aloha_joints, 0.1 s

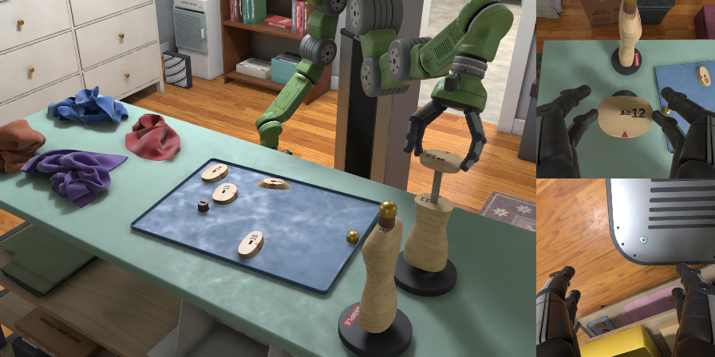R joints -8 -62 60 53 164 60 82, 179 -182 447, 0 0 -100, 0 100 0, 126, tips 18 -74 147, 18 74 147, -18 74 147, -18 -74 147. L joints 73 36 76 18 75 -137 104, 346 724 1072, 46 19 -87, 39 -92 0, 91, tips 18 53 147, 18 -53 147, -18 -45 148, -18 45 147. Torso joints 580. Base. Camera 1110 1413 1627, -43 -74 -52, -86 51 -1
[1.265, 0.625, 1.324, 0.311, 1.318, -2.398, 1.822, 0.72, 0.018, 0.053, 0.147, 0.018, -0.053, 0.147, -0.018, -0.045, 0.148, -0.018, 0.045, 0.147, -0.147, -1.075, 1.051, 0.919, 2.861, 1.048, 1.436, 1.00, 0.018, -0.074, 0.147, 0.018, 0.074, 0.147, -0.018, 0.074, 0.147, -0.018, -0.074, 0.147, 0.580, 0.000, 0.000, 0.000]

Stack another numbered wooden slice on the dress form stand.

[1.265, 0.593, 1.325, 0.332, 1.303, -2.380, 1.805, 0.72, 0.018, 0.054, 0.147, 0.018, -0.053, 0.147, -0.018, -0.035, 0.148, -0.018, 0.035, 0.147, -0.147, -1.075, 1.051, 0.919, 2.861, 1.048, 1.436, 1.00, 0.018, -0.074, 0.147, 0.018, 0.074, 0.147, -0.018, 0.074, 0.147, -0.018, -0.074, 0.147, 0.580, 0.000, 0.000, 0.000]
